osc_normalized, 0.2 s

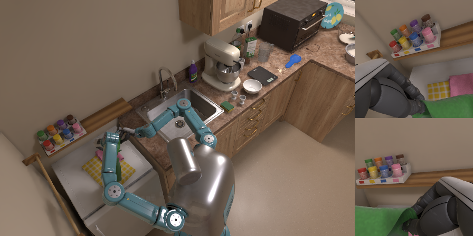R 598 -90 1130, 46 65 -60, 85 -51 10, 0, tips 14 39 125, 20 48 125, 5 47 125. L 610 16 1193, 6 -17 -98, -98 -20 -2, 0, tips 14 -40 125, 21 -52 126, 4 -51 126. Base. Camera -193 579 2399, 32 -58 -75, -91 -41 -6

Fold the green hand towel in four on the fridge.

[-0.030, -0.043, 0.107, -0.119, 0.076, 0.010, 1.00, 0.000, 0.000, 0.000, 0.000, 0.000, 0.000, 0.000, 0.000, 0.000, 0.011, 0.024, -0.041, -0.071, -0.013, -0.155, 1.00, 0.000, 0.000, 0.000, 0.000, 0.000, 0.000, 0.000, 0.000, 0.000, 0.000, 0.000, 0.000]
